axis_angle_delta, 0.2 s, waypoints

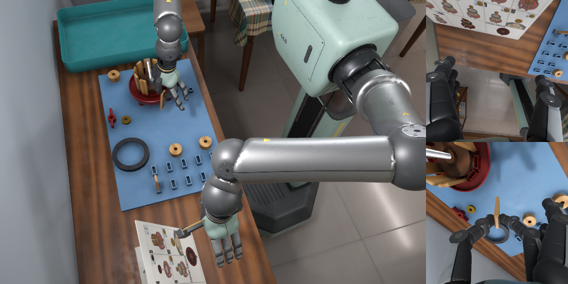R 481 -194 194, 11 -11 -99, -67 72 -15, 3, tips 0 -11 145, 23 78 145, 0 10 147, -23 84 143. L 532 359 347, 0 0 -100, 0 -100 0, 126, tips 0 76 145, 23 -74 147, 0 -74 147, -23 -74 147. Base. Camera 664 555 1183, -23 -44 -87, -91 40 4

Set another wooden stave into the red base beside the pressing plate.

right position: -1.4 -5.0 0.1; rotation: 0.00 0.01 -1.00 7.5; gripper: 0.0; thumb: 0.0 0.7 -0.3; index: 0.0 0.0 0.0; middle: 0.0 -1.3 -0.6; ring: 0.0 0.5 -0.3
left position: 0.0 0.0 0.0; rotation: 0.97 -0.25 0.02 0.1
base: 0.0 0.0 0.0
